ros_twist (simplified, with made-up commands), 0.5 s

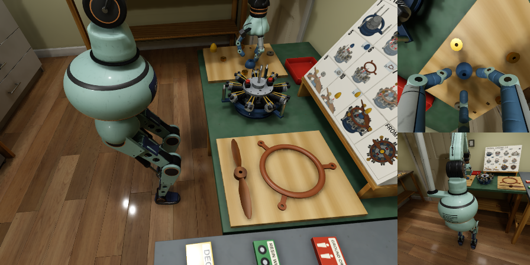R 460 60 870, -1 0 -100, -23 97 0, 53, tips 0 -34 147, 30 17 146, -30 17 146. Base. Camera 194 -765 1342, 3 67 -74, 100 -8 -4

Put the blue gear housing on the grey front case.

twist: {linear: {x: 0.001, y: 0.001, z: -0.067}, angular: {x: 0.00, y: 0.00, z: 0.00}}
gripper: {position: 0.043}
thumb: {thumb_x: 0.000, thumb_y: 0.009, thumb_z: 0.001}
index: {index_x: -0.013, index_y: -0.007, index_z: 0.000}
middle: {middle_x: 0.013, middle_y: -0.007, middle_z: 0.000}
cmd_vel: {linear: {x: 0.000, y: 0.000}, angular: {z: 0.000}}
